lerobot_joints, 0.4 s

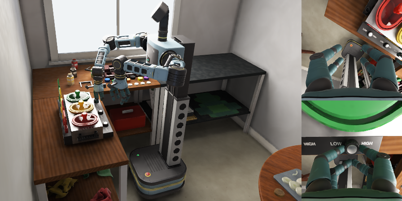R joints 84 29 -109 93 -97 69 -24, 464 -106 69, 0 -1 -100, 0 -100 1, 27, tips 18 -21 130, 19 22 131, -19 5 126, -19 -5 126. L joints 115 69 -108 117 -80 91 -14, 419 283 277, 0 0 -100, 50 -87 1, 45, tips 18 31 131, 19 -31 131, -19 -30 131, -19 30 131. Torso joints 754. Base. Camera 775 1530 1013, -35 -80 -49, -93 37 6
{"right_j1.pos": 84.1, "right_j2.pos": 29.5, "right_j3.pos": -109.4, "right_j4.pos": 92.8, "right_j5.pos": -97.0, "right_j6.pos": 68.8, "right_j7.pos": -24.5, "right_grip.pos": 24, "right_thumb_x.pos": 18.1, "right_thumb_y.pos": -21.1, "right_thumb_z.pos": 129.7, "right_index_x.pos": 18.6, "right_index_y.pos": 22.1, "right_index_z.pos": 130.6, "right_middle_x.pos": -18.6, "right_middle_y.pos": 5.0, "right_middle_z.pos": 125.8, "right_ring_x.pos": -18.6, "right_ring_y.pos": -5.2, "right_ring_z.pos": 125.7, "left_j1.pos": 115.0, "left_j2.pos": 69.3, "left_j3.pos": -107.5, "left_j4.pos": 116.8, "left_j5.pos": -79.7, "left_j6.pos": 91.1, "left_j7.pos": -13.7, "left_grip.pos": 41, "left_thumb_x.pos": 18.3, "left_thumb_y.pos": 30.7, "left_thumb_z.pos": 131.1, "left_index_x.pos": 18.6, "left_index_y.pos": -30.9, "left_index_z.pos": 131.2, "left_middle_x.pos": -18.6, "left_middle_y.pos": -29.7, "left_middle_z.pos": 130.7, "left_ring_x.pos": -18.6, "left_ring_y.pos": 30.1, "left_ring_z.pos": 130.9, "t1.pos": 753.7, "forward.pos": 0.0, "left.pos": 0.0, "turn_left.pos": 0.0}

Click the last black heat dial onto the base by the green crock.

{"right_j1.pos": 83.4, "right_j2.pos": 29.2, "right_j3.pos": -109.6, "right_j4.pos": 92.1, "right_j5.pos": -97.5, "right_j6.pos": 68.1, "right_j7.pos": -24.5, "right_grip.pos": 10, "right_thumb_x.pos": 18.5, "right_thumb_y.pos": 3.5, "right_thumb_z.pos": 119.6, "right_index_x.pos": 18.6, "right_index_y.pos": -16.9, "right_index_z.pos": 109.6, "right_middle_x.pos": -18.6, "right_middle_y.pos": -14.1, "right_middle_z.pos": 113.7, "right_ring_x.pos": -18.6, "right_ring_y.pos": 13.9, "right_ring_z.pos": 113.7, "left_j1.pos": 115.0, "left_j2.pos": 69.3, "left_j3.pos": -107.5, "left_j4.pos": 116.7, "left_j5.pos": -79.7, "left_j6.pos": 91.1, "left_j7.pos": -13.7, "left_grip.pos": 41, "left_thumb_x.pos": 18.3, "left_thumb_y.pos": 31.6, "left_thumb_z.pos": 131.4, "left_index_x.pos": 18.6, "left_index_y.pos": -31.0, "left_index_z.pos": 131.1, "left_middle_x.pos": -18.6, "left_middle_y.pos": -29.5, "left_middle_z.pos": 130.8, "left_ring_x.pos": -18.6, "left_ring_y.pos": 30.3, "left_ring_z.pos": 130.9, "t1.pos": 753.6, "forward.pos": 0.0, "left.pos": 0.0, "turn_left.pos": 0.0}
